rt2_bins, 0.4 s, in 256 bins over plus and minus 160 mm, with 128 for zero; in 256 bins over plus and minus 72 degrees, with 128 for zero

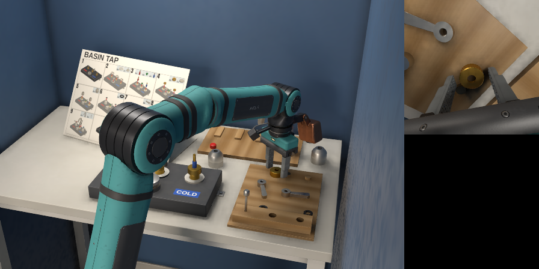R 742 -275 29, 0 0 -100, 62 79 0, 54. Camera -547 -460 837, 84 27 -47, 31 -95 0

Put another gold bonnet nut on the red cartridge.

0 128 128 128 128 128 128 130
